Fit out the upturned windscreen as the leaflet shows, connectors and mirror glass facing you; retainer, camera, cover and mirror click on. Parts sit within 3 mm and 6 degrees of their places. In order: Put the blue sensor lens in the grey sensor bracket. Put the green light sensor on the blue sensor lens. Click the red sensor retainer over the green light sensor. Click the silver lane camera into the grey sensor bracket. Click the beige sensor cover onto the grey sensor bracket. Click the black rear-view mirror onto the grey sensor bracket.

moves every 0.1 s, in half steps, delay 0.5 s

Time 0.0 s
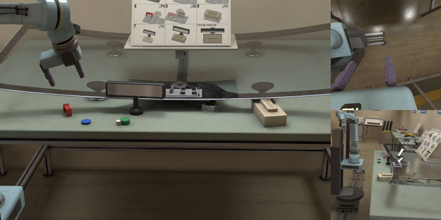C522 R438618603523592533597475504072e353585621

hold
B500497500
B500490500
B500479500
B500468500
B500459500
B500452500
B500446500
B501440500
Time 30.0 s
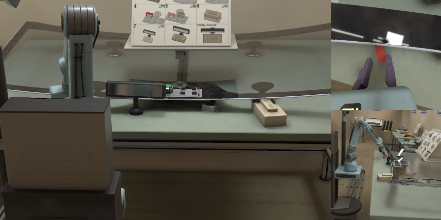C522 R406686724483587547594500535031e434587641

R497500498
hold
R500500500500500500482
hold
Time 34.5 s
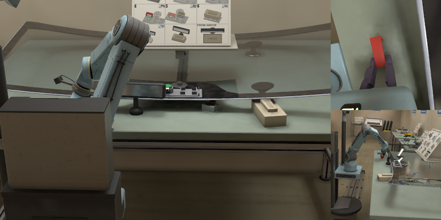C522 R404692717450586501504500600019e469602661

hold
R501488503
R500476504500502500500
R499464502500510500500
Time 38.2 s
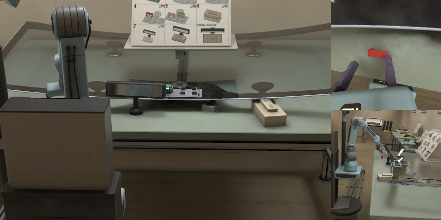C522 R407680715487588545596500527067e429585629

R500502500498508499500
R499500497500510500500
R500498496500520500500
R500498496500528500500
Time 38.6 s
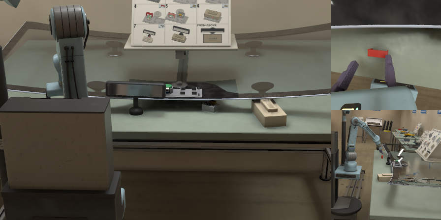C522 R407680715489589545597500524067e427585628

R502498497500526500500e423510484
R505498496500520500500
R502500497500514500500e458510492
R501500498500508500500
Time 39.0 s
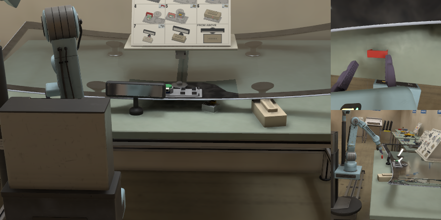C522 R407680715492589545598500517067e422586627

hold
R500500500
hold
hold
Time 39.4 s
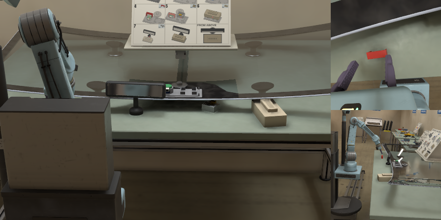C522 R408679714500589546600500499067e408587624

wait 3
R501508503
R500516507e488504519
R502528511e482506529
R501538510e485508535
R502540508499500502500e489508536
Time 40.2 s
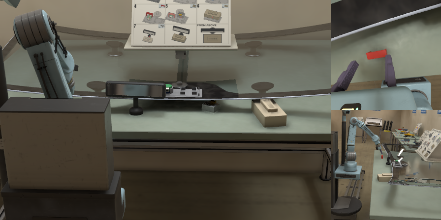C522 R408680714502589546600500495067e404588623

R501536503e491508530
R500526500
R498516499
R496508500500500500500
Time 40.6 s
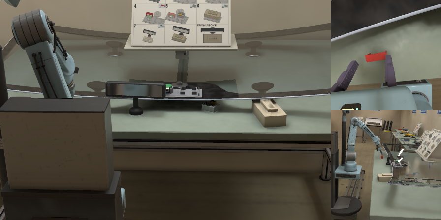C522 R408683715502589546600500495067e402589626

R494502501e486504500
hold
R498500499
hold
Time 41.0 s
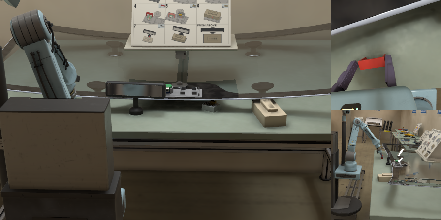C522 R408691716502589545600500495067e400591633

R500500500500500500479
hold
hold
hold
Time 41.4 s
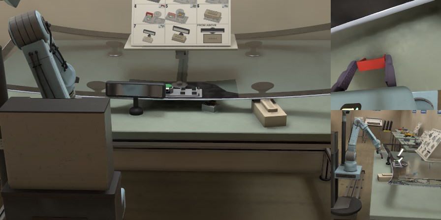C522 R407692716502589545600500495067e398591633

hold
hold
hold
hold
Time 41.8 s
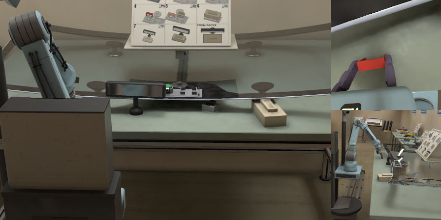C522 R407692716502589545600500495064e398591633

R500488500
R500472500
R500450500e477504462
R500432500e460510451
R500420500e456514450
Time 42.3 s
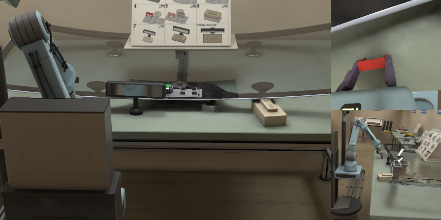C522 R407692716502589545600500495055e398591633

R504416500e469510456
R520420506e492502471
R540424511e514494490
R564440519498502499500e534486510
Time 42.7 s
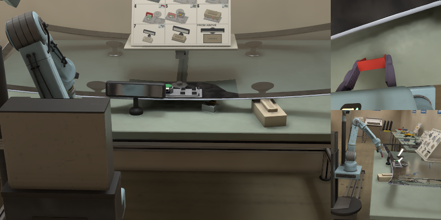C522 R407687716502589545600500495055e396591628

R582450524e550482522
R592458528503502499500e559480526
R596462528
R598468529508500498500
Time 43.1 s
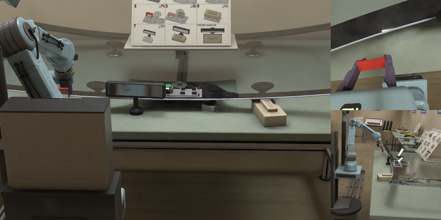C522 R408670716501589546600501496055e391593619

R598472532514500500500
R597478531520500498500
R600484533525502497500
R600490533528502497500
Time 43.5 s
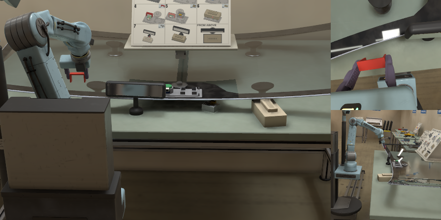C522 R425656722502589546600500495055e401589623

R600496533525500497500
R601504531517500499500
R599510530
R596516528496500500500
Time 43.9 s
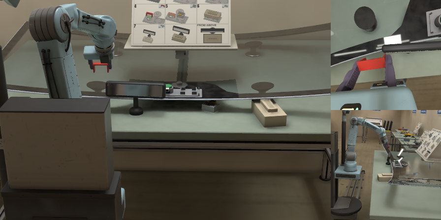C522 R446650729503584554600500495055e417586627

R597522526486502500500
R596528524476502501500
R594532520470502502500
R584540518473502502500
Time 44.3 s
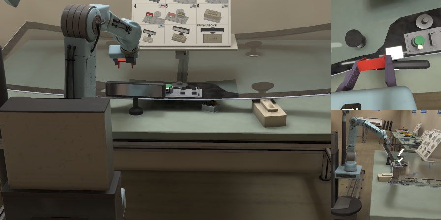C522 R466649735504575566600500494055e440586629

R564546515480502502500
R535550508487502501500
R515552502
R503538499
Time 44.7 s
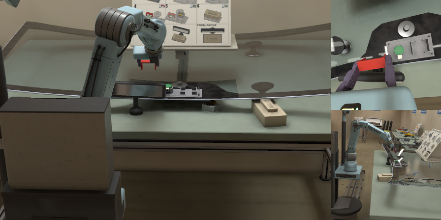C522 R489654743504580560600500494055e462591638

R500524500
hold
hold
R500500500
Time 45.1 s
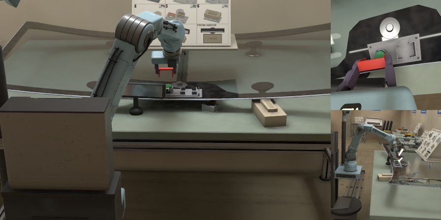C522 R503665746503589546600500493055e473599649

hold
hold
hold
hold
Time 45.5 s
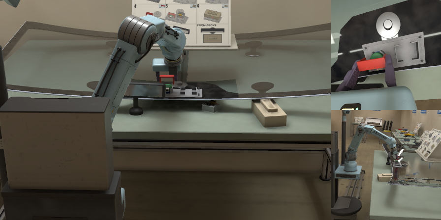C522 R504671746503589545600500493055e475600650

R500502500497498501500
R501506498493498503500
R501512498493500503500
R501512498e511508502
R500512500
R503512499
R499510502
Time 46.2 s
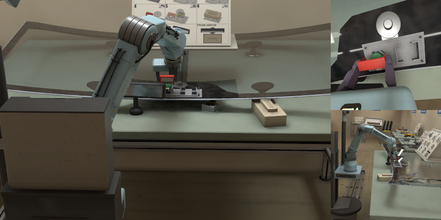C522 R504671746503590544600500494055e475600650

R500510500
R500512500
R500512500
R500512500
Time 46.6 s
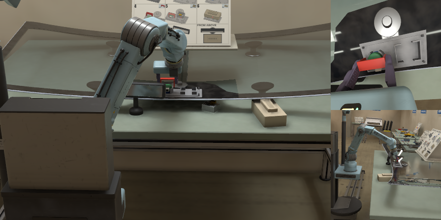C522 R504673746502591542600501493055e477601651

R500510500
R500512500
R500512500
R500512500
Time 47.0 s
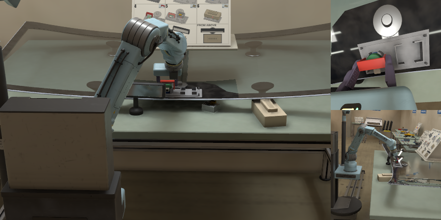C522 R504676746502591542600501493055e477602652

R500512500
R500516500
R500520500
R500522500
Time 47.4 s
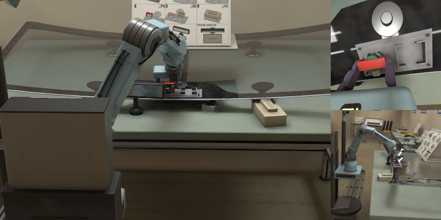C522 R504678746502591542600501493055e478602652

hold
hold
R500510500
R500502500
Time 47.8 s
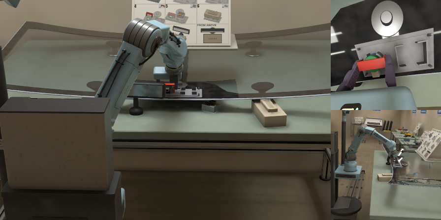C522 R504679746501590543600502493055e478603652

R500498500
hold
hold
R500498500497500501510
hold
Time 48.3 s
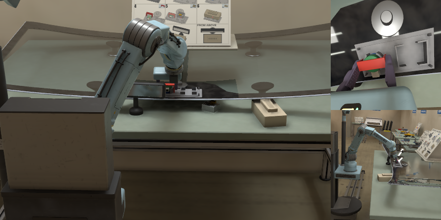C522 R504679746501590544600502493055e478603652

R500500500
hold
hold
hold
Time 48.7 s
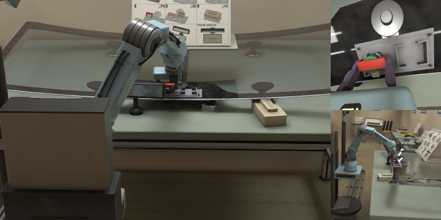C522 R504679746502590543600502493055e478603652

R503490499
R506478499501500498500
R511458490506502499500
R518446479510508499504
R534450458515514498500e487476446
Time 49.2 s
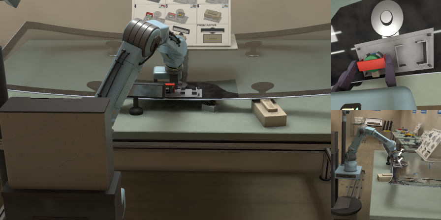C522 R504679746501591542600502493065e478603652

R547464445522518495500e488476433
R554478437525520495500e487478435
R554486437526522493500e486482436
R557498437524522492500e493488441
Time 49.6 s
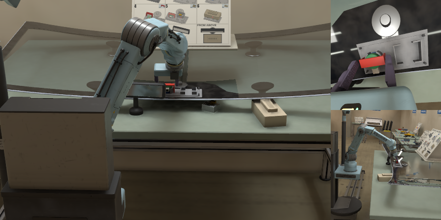C522 R505674746502590543600501493065e477601650

R554510437525522490500e503496443
R554526437525522490500e520504442
R554542437524522489500
R547554449520518491500
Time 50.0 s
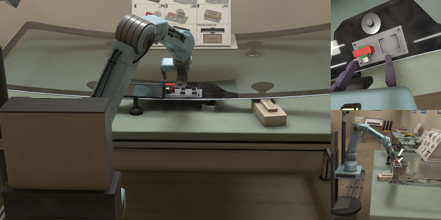C522 R515666735511582556598501480069e474596638

R536560462514514492500
R525564480509508494500
R512566496
R508564503503500499500
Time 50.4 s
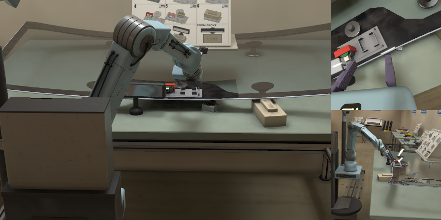C522 R527667721527569567593500463069e475595625

R504554505
R502540504
R500524504
hold
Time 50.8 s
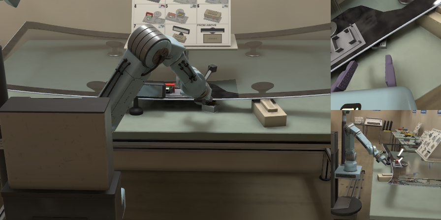C522 R536680713538560571588500453069e486601618

R500502500
R500500500
hold
hold
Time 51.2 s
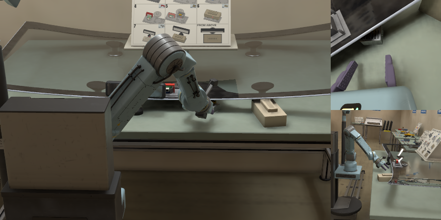C522 R537692713538559572588500453069e495608619

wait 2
R508500510
R515502521
R521504535
R525502539
R523502538
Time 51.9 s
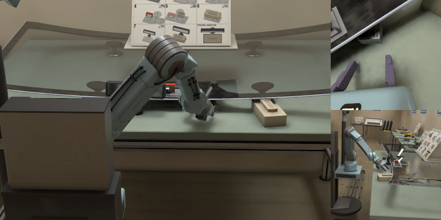C522 R537693713538559571588500453069e496608620

R520500532
R515500524
R510500518
R505500510
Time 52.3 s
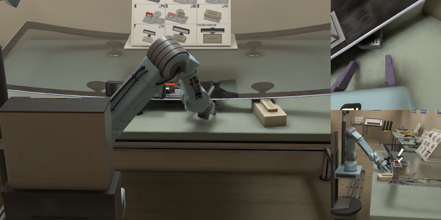C522 R540694718538559571588500453069e498610624

hold
hold
R500500500500500500473
hold
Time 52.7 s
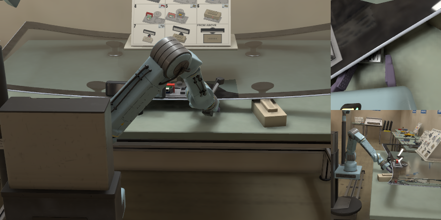C522 R544694725538559571588500453069e500612630

hold
hold
hold
hold
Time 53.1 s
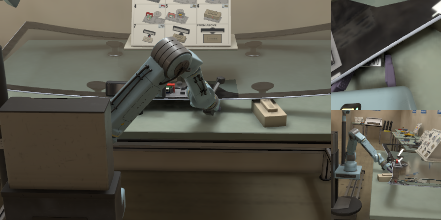C522 R545694727538559571588500453069e500613631

hold
hold
R496498488
R493498474
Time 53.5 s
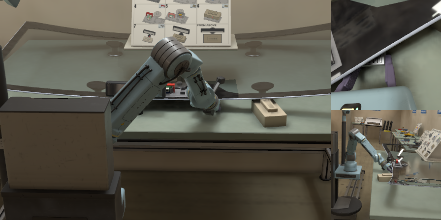C522 R545694727538559571588500453057e500613631

R488498452
R484500435e487486446
R481500429e484486443
R482500439e489492443
R487502456e494496458
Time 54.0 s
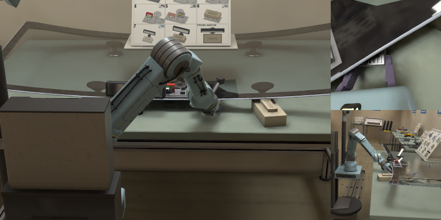C522 R544694725538559571588500453057e500612630

R493502474e497500475
R498502489e499500487
Re499500497
R500500500
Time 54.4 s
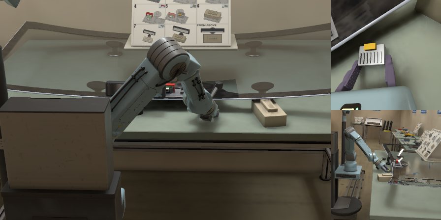C522 R541694711538559571588500453057e497610620

hold
R500500500500500500512
hold
hold
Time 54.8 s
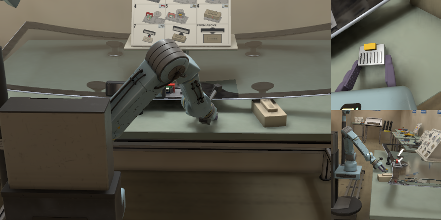C522 R540694706538559572588500453057e497609613

hold
hold
R501502498
R504502498
hold
